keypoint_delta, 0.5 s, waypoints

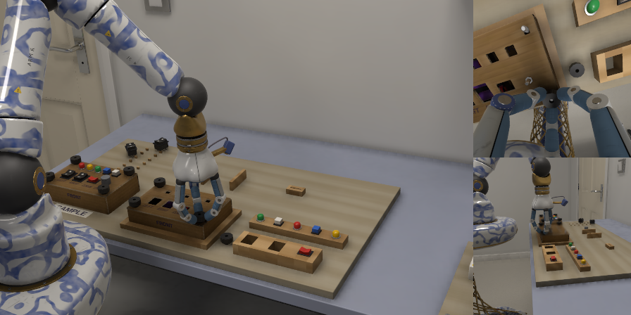R -121 682 1152, 0 100 0, 23 0 -97, 19, tips 0 -17 146, 14 8 146, -16 9 146. Base. Camera 766, -3 44 90, 100 7 0

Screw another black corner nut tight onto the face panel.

R499501499527500480475499521t500515493i480489488m518487488 B500500500
